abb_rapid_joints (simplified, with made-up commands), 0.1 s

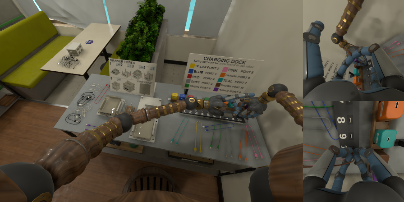R joints 83 67 -94 71 76 -80 48, 572 -707 66, 0 13 -99, 53 -84 -11, 10, tips 0 -18 179, 13 0 180, 1 12 180, -14 -1 179. L joints -9 43 -71 75 127 -21 3, 497 -522 281, -10 -100 0, -100 10 0, 0, tips 0 8 161, 116 0 177, 0 -8 161, -116 0 177. Torso joints 509. Base. Head 0 54. Camera 110 -6 884, 58 0 -81, 0 -100 0
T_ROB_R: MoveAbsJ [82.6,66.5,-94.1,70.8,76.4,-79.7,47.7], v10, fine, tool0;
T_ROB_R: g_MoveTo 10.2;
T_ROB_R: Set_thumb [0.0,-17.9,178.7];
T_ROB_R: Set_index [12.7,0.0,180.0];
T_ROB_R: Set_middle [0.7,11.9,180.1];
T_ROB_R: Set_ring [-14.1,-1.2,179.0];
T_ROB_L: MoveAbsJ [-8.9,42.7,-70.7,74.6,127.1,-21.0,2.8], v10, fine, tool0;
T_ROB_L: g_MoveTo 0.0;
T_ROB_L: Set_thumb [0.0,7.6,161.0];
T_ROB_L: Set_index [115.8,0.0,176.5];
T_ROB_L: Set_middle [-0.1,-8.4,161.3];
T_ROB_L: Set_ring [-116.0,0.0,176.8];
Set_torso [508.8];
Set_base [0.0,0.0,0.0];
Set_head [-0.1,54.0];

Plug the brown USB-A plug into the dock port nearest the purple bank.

T_ROB_R: MoveAbsJ [85.3,66.4,-96.0,75.9,73.0,-76.7,50.7], v300, fine, tool0;
T_ROB_R: g_MoveTo 0.3;
T_ROB_R: Set_thumb [0.0,-6.9,172.7];
T_ROB_R: Set_index [-4.3,-4.0,171.0];
T_ROB_R: Set_middle [1.7,2.9,175.1];
T_ROB_R: Set_ring [0.9,-2.2,171.0];
T_ROB_L: MoveAbsJ [-9.0,42.6,-70.6,74.5,127.2,-21.1,2.6], v10, fine, tool0;
T_ROB_L: Set_thumb [0.0,-2.7,152.5];
T_ROB_L: Set_index [115.9,0.0,176.4];
T_ROB_L: Set_middle [-0.1,7.7,148.2];
T_ROB_L: Set_ring [-116.5,0.0,176.1];
Set_torso [509.8];
Set_base [0.1,0.1,0.0];
